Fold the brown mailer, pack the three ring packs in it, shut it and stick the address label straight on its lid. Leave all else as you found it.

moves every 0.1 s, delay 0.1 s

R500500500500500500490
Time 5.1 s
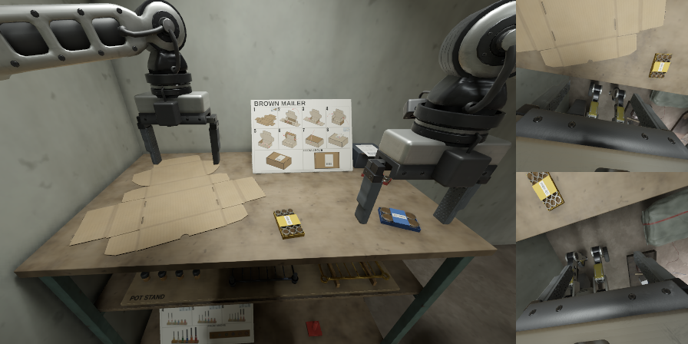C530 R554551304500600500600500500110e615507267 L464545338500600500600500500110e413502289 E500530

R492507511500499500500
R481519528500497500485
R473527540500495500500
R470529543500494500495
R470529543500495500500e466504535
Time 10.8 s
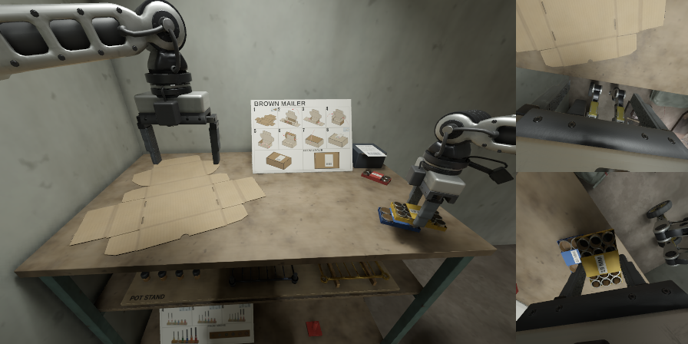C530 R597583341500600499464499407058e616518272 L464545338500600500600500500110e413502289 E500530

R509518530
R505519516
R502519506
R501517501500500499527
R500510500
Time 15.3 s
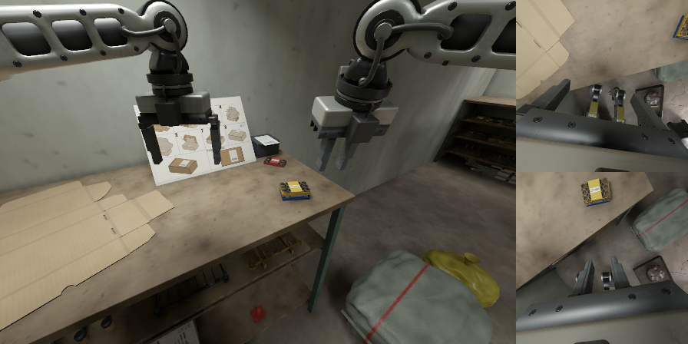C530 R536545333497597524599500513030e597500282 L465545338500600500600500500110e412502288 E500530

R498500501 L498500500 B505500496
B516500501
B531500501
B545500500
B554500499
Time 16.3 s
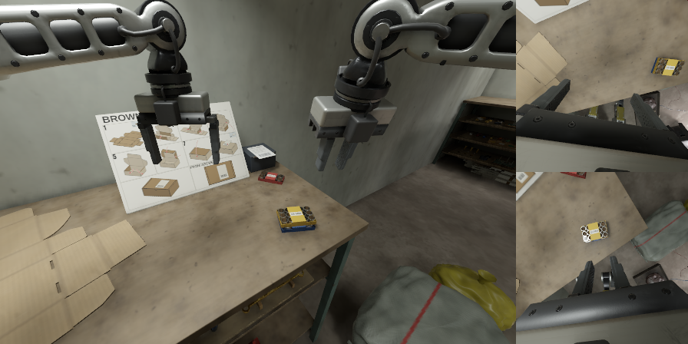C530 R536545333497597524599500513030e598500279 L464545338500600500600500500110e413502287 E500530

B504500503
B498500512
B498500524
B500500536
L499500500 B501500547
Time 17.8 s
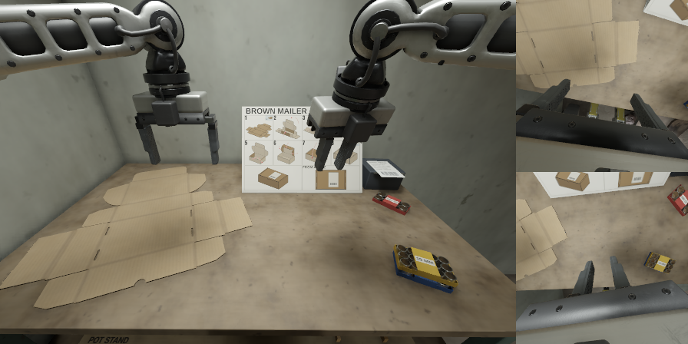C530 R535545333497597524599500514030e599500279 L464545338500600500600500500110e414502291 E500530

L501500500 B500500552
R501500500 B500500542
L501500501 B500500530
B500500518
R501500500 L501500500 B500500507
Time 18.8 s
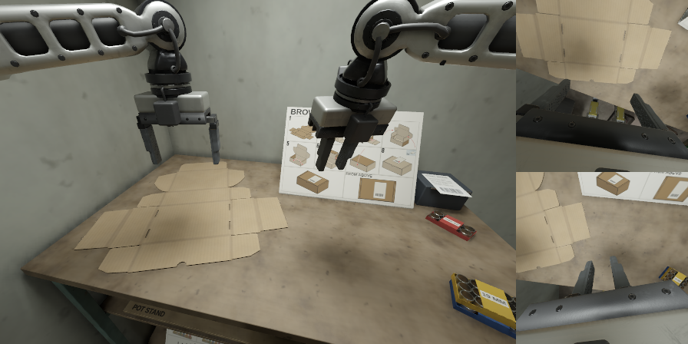C530 R536545333497597524599500513030e598500281 L464545338500600500600500500110e413502289 E500530

hold
R500501500 L500501500
R500505500e500505500 L500505500e500505500
R500512500e500512500 L500512500e500512500
R500519500e500519500 L500519500e500519500
R500525500e501523500 L500525500e499523500
R500528500e501524501 L500527500e499524501
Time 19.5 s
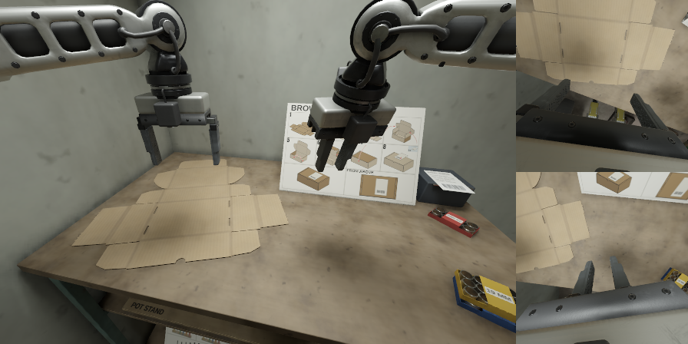C530 R535545333497597524599500513030e598501282 L464545338500600500600500500110e412504289 E500530

R500524500e501522501 L500524500e499522500
R500519500e500520500 L500520500e500520500
R500519500e500520499 L500519500e500520500
R500519500e500520500 L500519500e501520500
R500520500e500520500 L500520500e500520500
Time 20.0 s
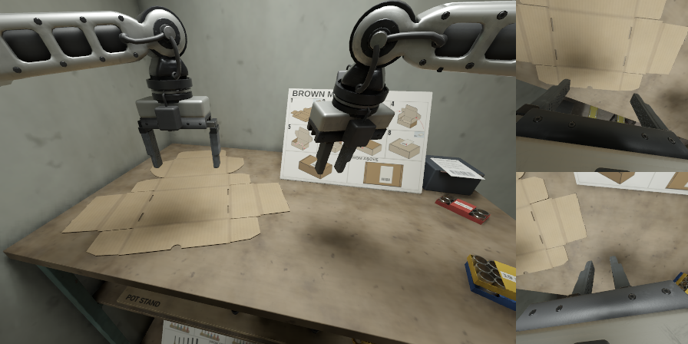C530 R536547333497597524599500513030e598501282 L464547338500600500600500500110e412503289 E500530

R500519500e500519500 L500518500e500519500
R500514500e499517499 L500514500e501517499
R500506500e499511499 Le502511499
L500501500
R500500500
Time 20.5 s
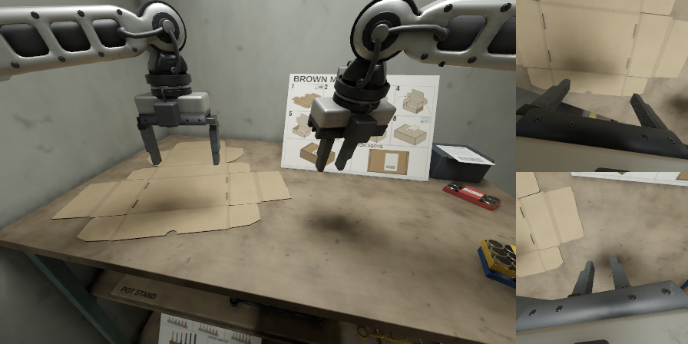C530 R536545333497597524599500513030e597500281 L464545338500600500600500500110e413502289 E500530

hold
hold
E501501
E516512
E542531
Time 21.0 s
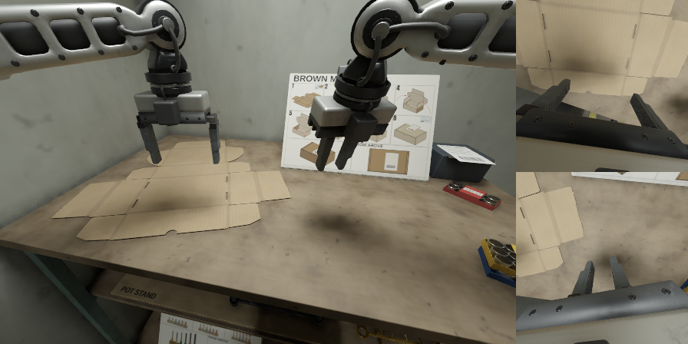C530 R536545333497597524599500513030e598500281 L464544338500600500600500500110e413502289 E500530

E566549
E574555
E559544
hold
hold
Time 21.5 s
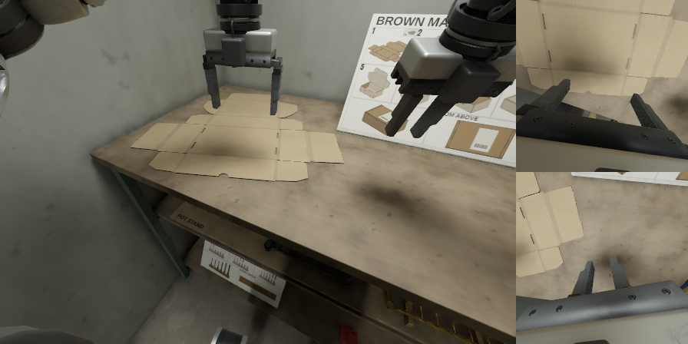C542 R564540320504597523599500484030e609495253 L497540346500600500596500471110e434498314 E517543

hold
hold
hold
hold
R499500504500500500488 L498501502501498500467
R494502522502500500500 L485502515504486499500
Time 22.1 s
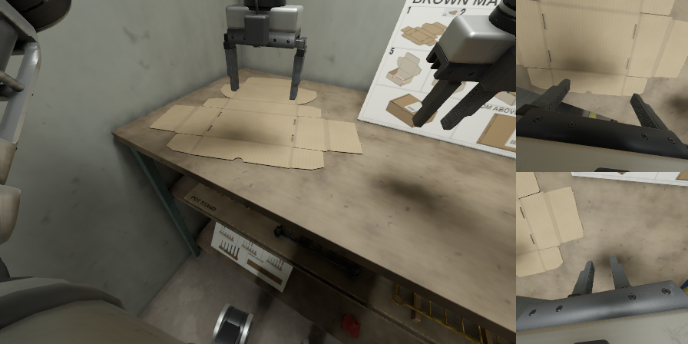C545 R569539317505597523598500479030e610495248 L503539346500600500594500466110e438497318 E520545

R488505543505500499490 L472504529507473497460
R485506553506500498500 L465505535508467496467
R485506554506500499495 L465504535508466495460
R486506554506500499500 L465504536508466494467e476503493
R486506554506500499500 L464504537508466492479
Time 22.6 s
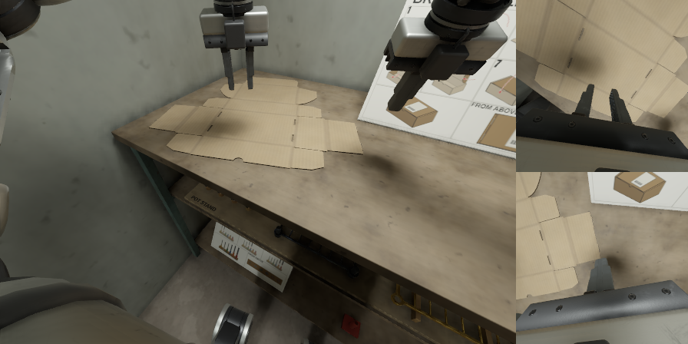C545 R563542338507595530598500479000e600496262 L490541360503599512599496511021e428499316 E520545

R485506554506500499500 L463505538508464491500
R486506554506500498500 L462505539508463490500
R486507552506500498500 L462505539507464488500
R487509548506500499500 L462505537507465487500
R492523536 L462505538507465486500
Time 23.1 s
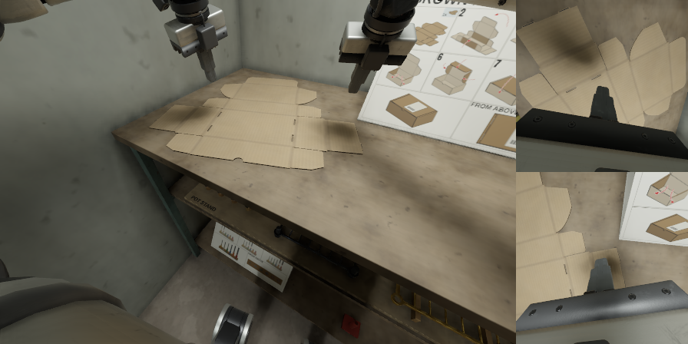C545 R555545367509592539598500479000e578504279 L470544380507595529569474568000e417503313 E520545

R498540523503499500500 L462506539507465485500e489508497
R502534512 L473523533506474488500
R501514504501500500500 L487543523503487494500
L496538512501495498500
L500516504
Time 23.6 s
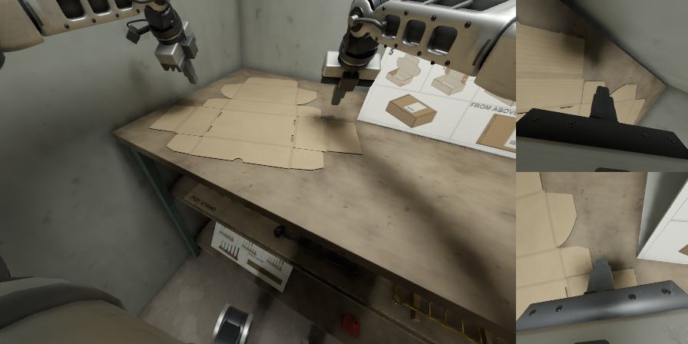C545 R554558378509590543598500479000e569514285 L454555398509590542520457588000e412511313 E520545

hold
L500499500
hold
R500501500 L500501500
R497510500 L498510499
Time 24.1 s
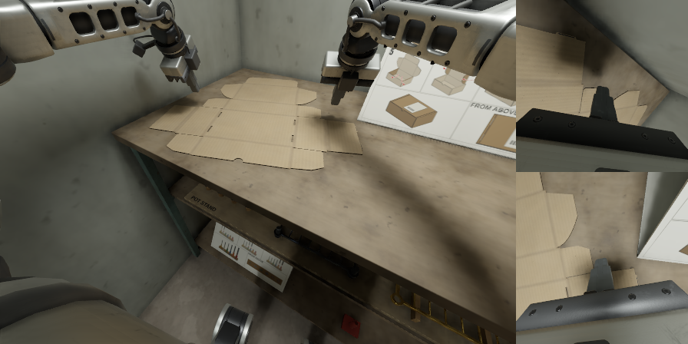C545 R554558378509590543598500479000e569514285 L454559399509590543519456588000e412512314 E520545

R493522499 L495522498
R493524499 L495524498
R497518499 L498517498
R499513499 L500512499
R499511500 L501511499
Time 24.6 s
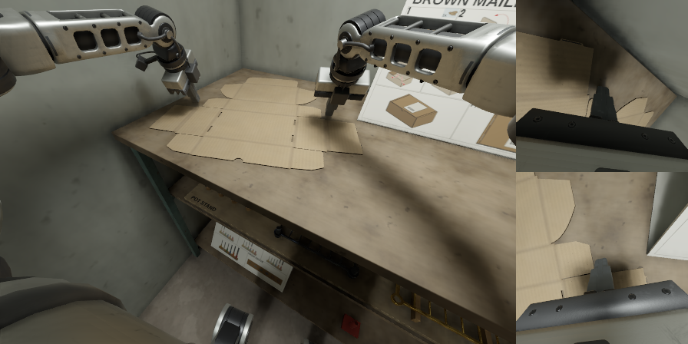C545 R551568378509590543598500479000e570518286 L452568398509590543519456588000e410516313 E520545

R499507500 L501507499
hold
L500505499499500500500
hold
L501505499
R496503497 L503503496
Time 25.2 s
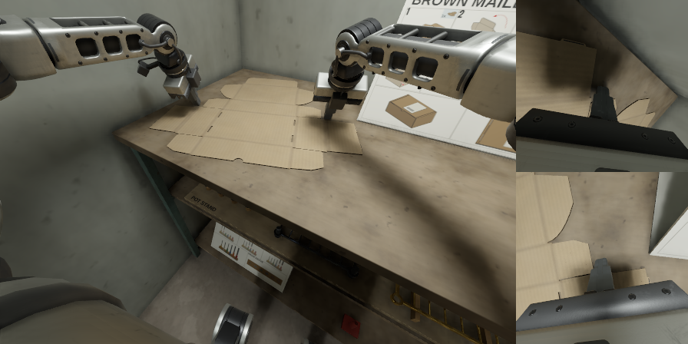C545 R551569378509590544598500479000e570518286 L452569399509589544519455587000e410516314 E520545

R492500494499500500500 L506500491
R488499481499502500500e510485495 L506500486499503500500
R488499467499506500500 L504499485499507500500
R492500460500508500500 L503499485499508500500
R496500460500508500500 L505500486500508500500
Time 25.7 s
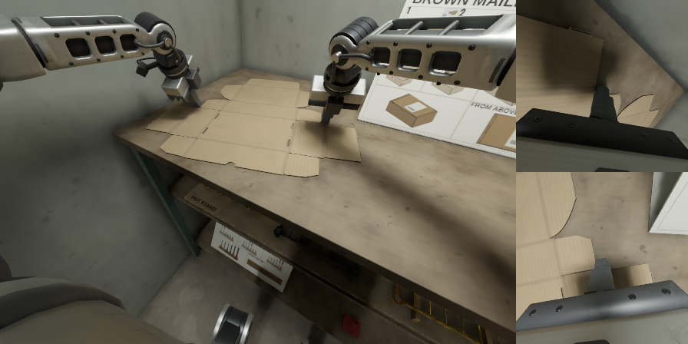C545 R547568368512590542596500474000e575512283 L454568393511590542524456587000e407516311 E520545

R499501460499508500500 L507500485500508500500e492498493
R501502460499508501500 L509500484499508500500
R503502460499507501500 L512501483499507500500
R505502460499507500500 L514501483500507500500
R506502461499506500500 L515502482500507500500
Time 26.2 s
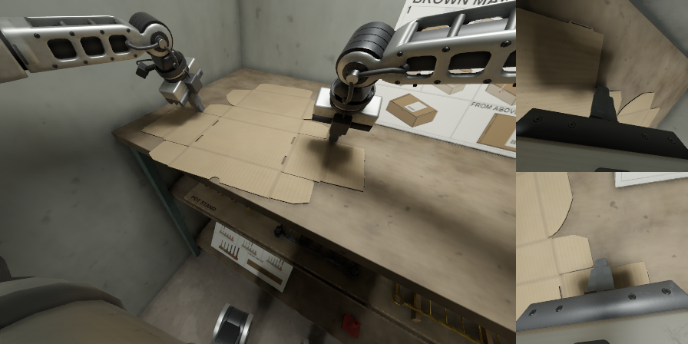C545 R547568346517590541592501460000e586502275 L459568385517590541536456582000e403516308 E520545

R507500463499506500500 L516502481499506500500
R509500464499506500500e513487484 L518502481499506500500
R510500466500506500500 L519502482500506500500
R511500468500505500500 L519502481500504500500
R511500471499503500500 L518502480499503500500
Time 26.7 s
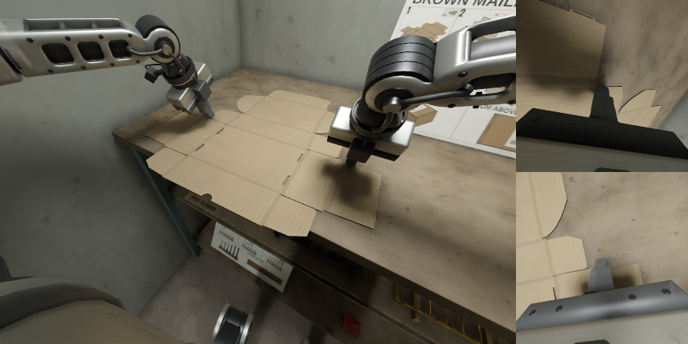C545 R552568327522590539587501450000e595496266 L468568375522590539545456577000e401516307 E520545

R512501475499502500500 L516502479
R513500478 L514502479
R510500482 L511502481
R506500487 L506501485
R503501492 L502501492
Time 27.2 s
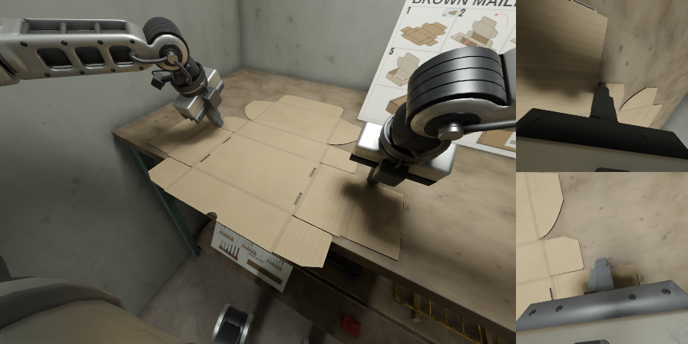C545 R557568315522590538586500448000e602495258 L475568364522590538547456577000e401515307 E520545

L501501497
hold
hold
L494498505e499496498
L488496510
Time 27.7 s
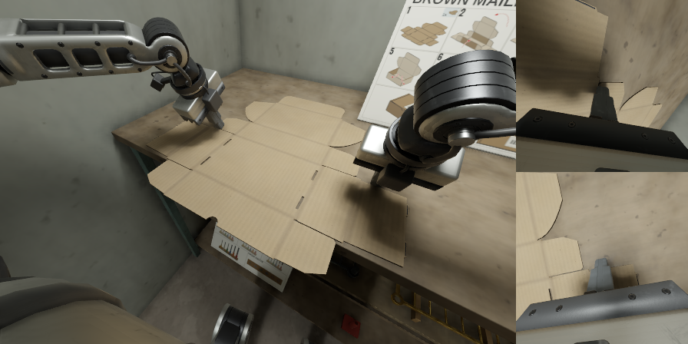C545 R558568313523590537585500448000e603495257 L476568363522590537547456577000e401515306 E520545

L484496512
L484499510
L488503507
L495507503
L501505498
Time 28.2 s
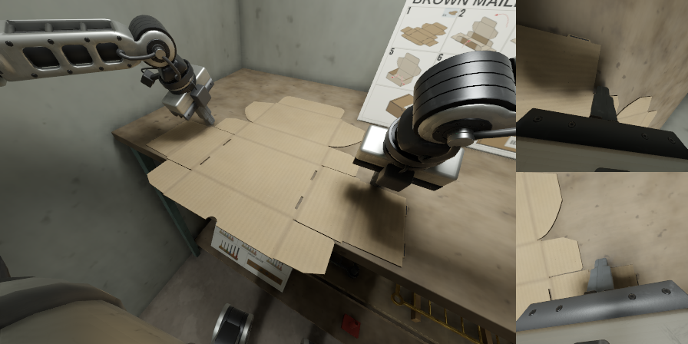C545 R558568313523590537585500448000e603495257 L469568368523590537547457577000e398516304 E520545

L504502495
L507502494
L510502493
R500500500 L512502493
L512502494
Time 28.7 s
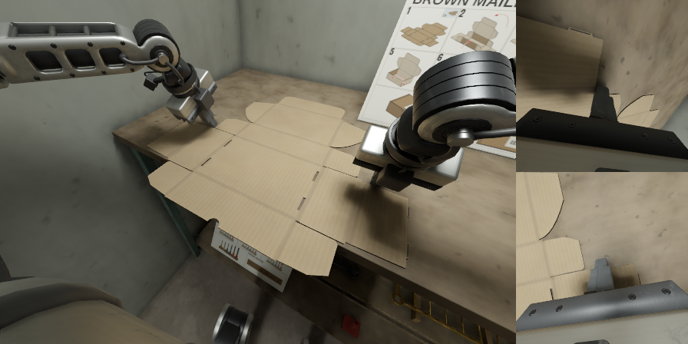C545 R558568313523590537585500448000e603495257 L471569365522590538546456577000e399516305 E520545

L511502495
L509502495
L506502497
hold
hold
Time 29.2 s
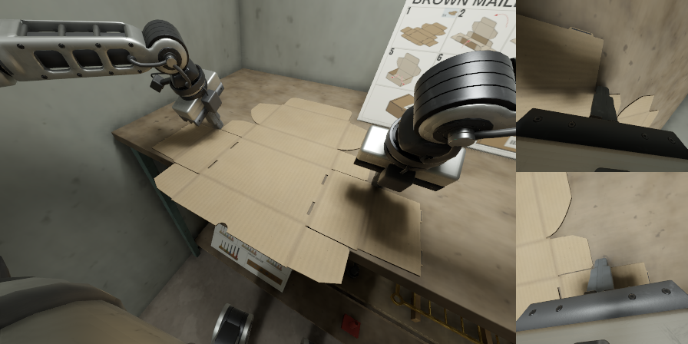C545 R559568313523590537585499448000e603495257 L475569364522590538546456577000e401515306 E520545

hold
R501500501 L501501500
R503498501 L499500503
R505492501 L498494506499501499500
R503486499500499500500 L498488508497500498500
R486482491498495501500 L503486509488499495500
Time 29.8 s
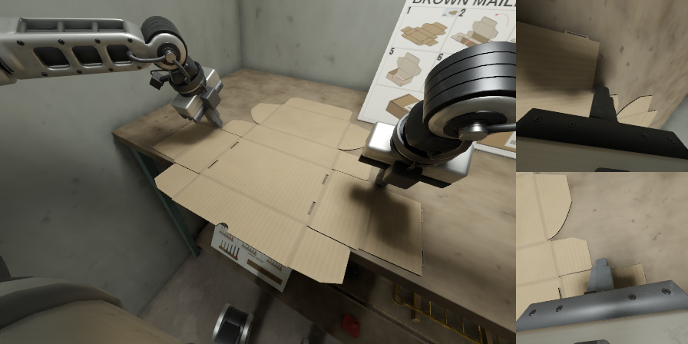C545 R560566313523590537586500448000e605494255 L474567365523590537547457577000e401515306 E520545

R467481483496492502500 L507488509477498491500
R452488480494488503500e481487510 L509489509472498488500
R446497481493486504500e476490516 L511489509473498486500
R444501482493485504500 L513490510474499484500
R443502481493485504500 L514491512476500482500
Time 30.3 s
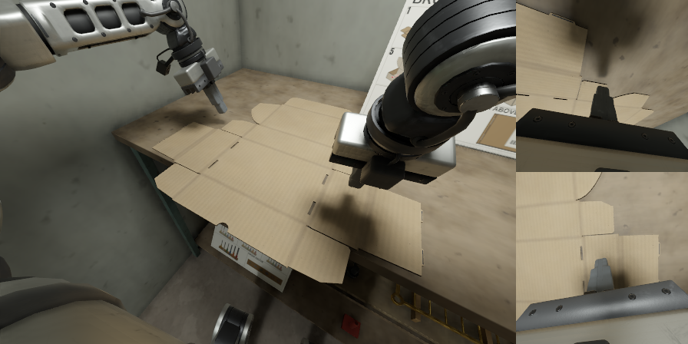C545 R539560304511594532594500466000e598489258 L479560370541591498538485591000e411514313 E520545

R443502481492485504500 L517494514479501478500
R444502481493486504500 L518497514483501476500
R445506481494488505500 L517500514488501477500
R448510480495490506500e467503518 L514500512492501480500
R457516481497493506500 L508500507496501488500
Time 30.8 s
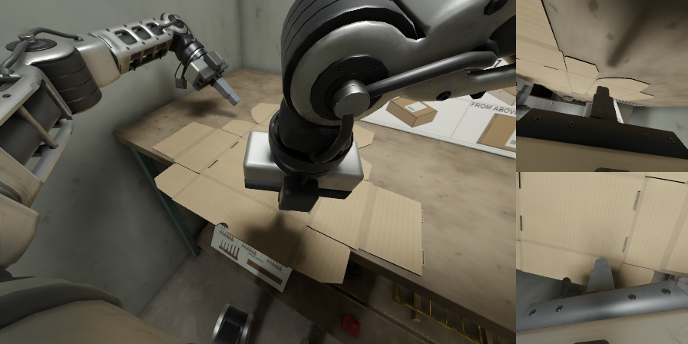C545 R508562294497598522599505490000e581489270 L488558377572563470539500592000e428524323 E520545

R468519485499497505500 L503500503
R483521491
R495519498 L501500500499499500500
R500515501 L506499498497499494500
R501512501 L513498495495500487500
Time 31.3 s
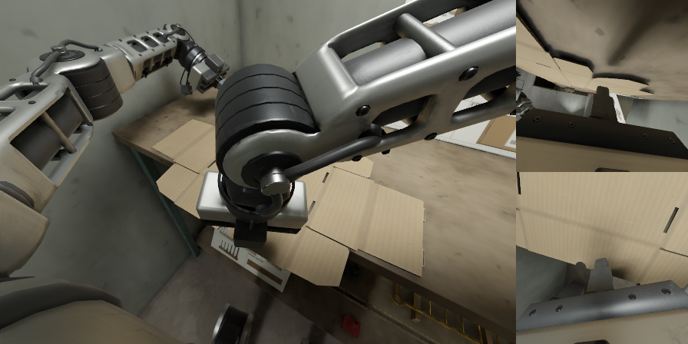C545 R497572289491598520599510494000e569493277 L490558378578554467539500592000e434529325 E520545

L522498492491500479500
R501502500 L529496491489500474500
R502493501502500501500 L525496492490500478500
R503485504506501501500 L516497495493500485500
R507480511514503502500 L508498497497500492500
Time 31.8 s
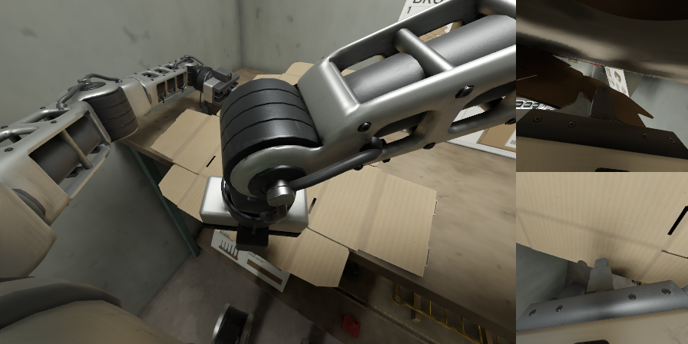C545 R497572289490597522599511495000e570493276 L501556374590519462539500592000e436539325 E520545

R510479517522504504500 L502500499499500497500
R513480522528505505500
R515484525531506505500 L500500500
R516493526527505505500
R514503524521503504500
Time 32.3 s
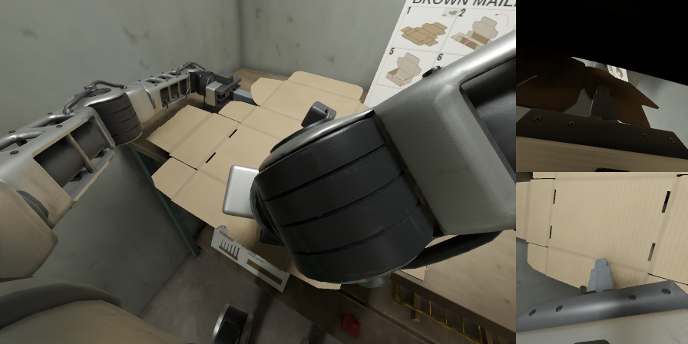C545 R504562299487577563597521494000e572483268 L502556373591514461539500592000e437541325 E520545

R509511516513502503500 L498500497
R504516508506501502500 L496500493
R501514503 L495500493
R501513502 L498498496
R501515502499500499500 L499486496499503499500e498492500
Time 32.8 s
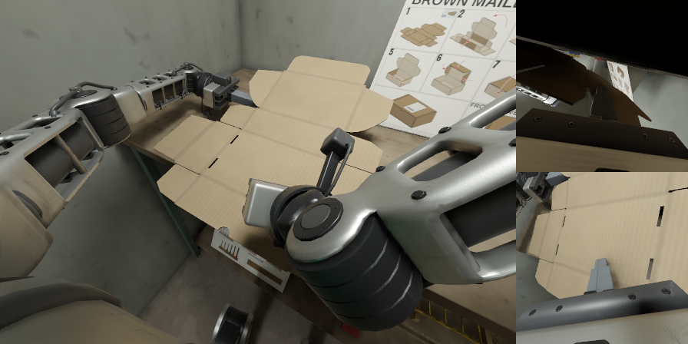C545 R507566305486563576596527496000e571487272 L501556372591514462539500592000e432541324 E520545

R501516502 L499472492499506498500e501487503
L495467486499507497500e491487500
R501518502 L489469480498507496500e479491495
L484475475497506496500e470493491
L482480471498505497500
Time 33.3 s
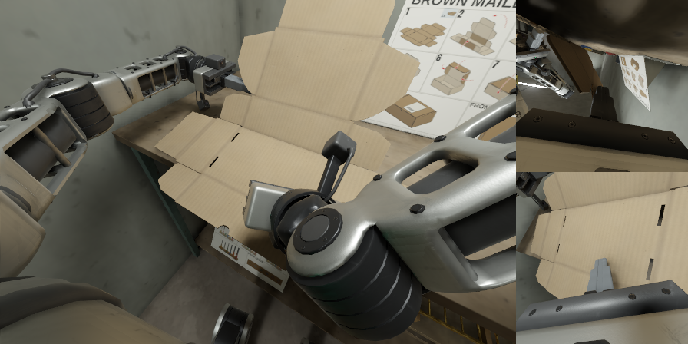C544 R507566306486561578596527496000e571487273 L498543364587510452548500588000e427537323 E520545

L480488469499503498500
L479493467
L479500466
L479505466499502500500
L480512466
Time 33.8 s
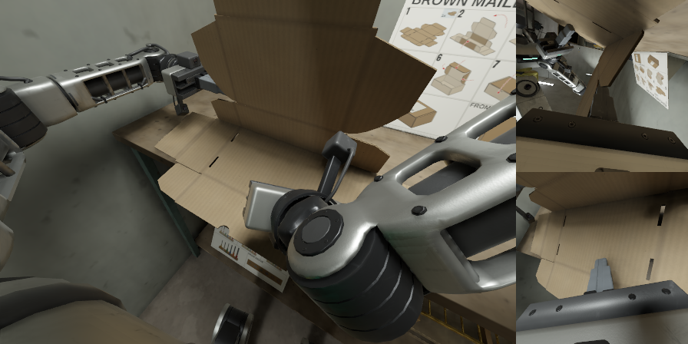C544 R507566305485561578596527497000e571487273 L487539346586507450550499587000e406535313 E520545

L482516468
L484519473
L487518479
L493512489
hold
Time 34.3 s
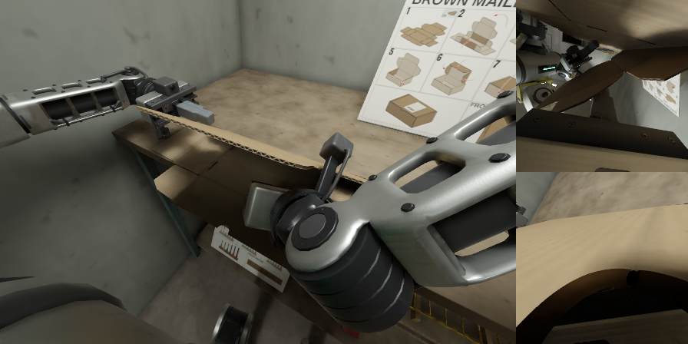C545 R507567306486561578596527496000e570488273 L478547332586507449551500586000e392536300 E520545

hold
hold
hold
hold
hold
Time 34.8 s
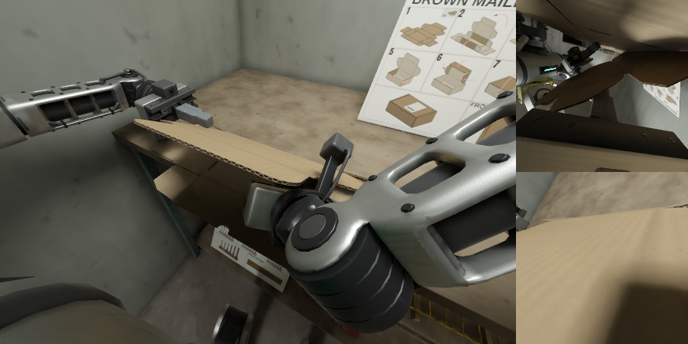C545 R507567306486561578596527496000e570488273 L478547332586507449551500586000e392536300 E520545

hold
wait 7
L501500503
L509492516
L518483532e524496526
L526481544
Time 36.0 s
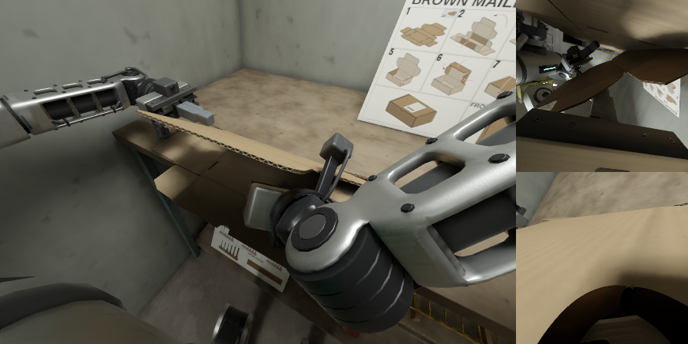C544 R507567306486561578596527496000e570488273 L480545334585507449552500586000e394537302 E520545

L530485549
L532497551500498500500
L531509552501496501500
L529523549501494503500
L526531542502492504500
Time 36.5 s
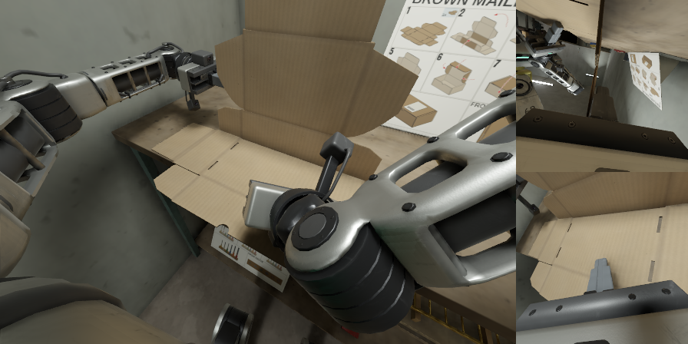C545 R507567306486561578596527496000e570488273 L494540359586508450550499587000e419536320 E520545

L516524525501494503500
hold
hold
hold
L500502502
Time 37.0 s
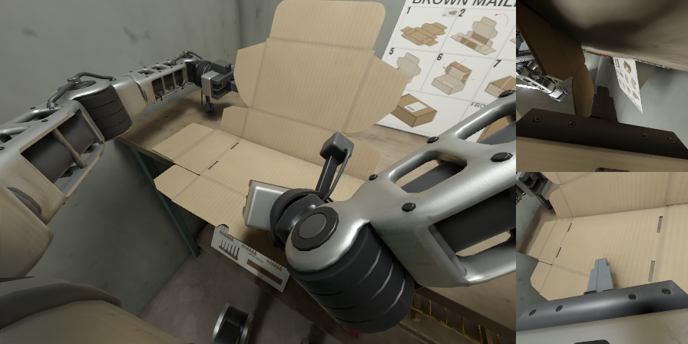C545 R507567306486561578596527496000e570488273 L501549370589512457544500590000e433538325 E520545

hold
L491505500502497503500
L475512496504494508500
L466522494505493512500e453491485
L469533494506496515500
L476534493508502518500
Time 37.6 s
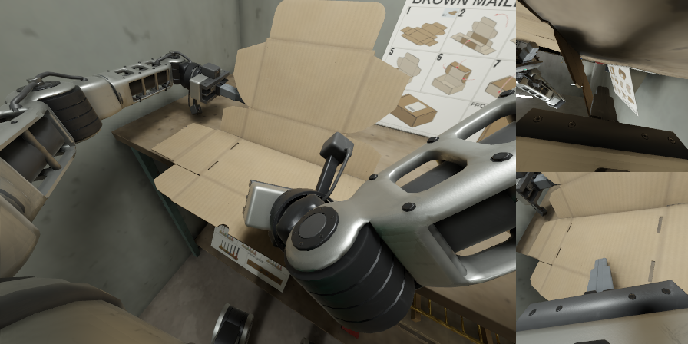C545 R507567306486561578596527496000e571488273 L493554368590524464537500593000e420536321 E520545

L481528492511508520500
L484514488511509517500
L485499484507505510500
L487489480503500504500
L490487477502498501500
